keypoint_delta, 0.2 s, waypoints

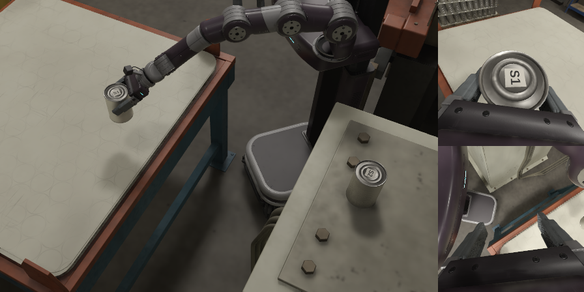R 88 1027 1319, 6 91 -40, -74 -23 -63, 94. L -372 1235 1095, -81 53 -25, -29 0 96, 87. Camera 2244, -1 81 59, 100 1 0

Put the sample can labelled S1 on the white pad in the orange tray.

R501500500 L492509506504500496494500514
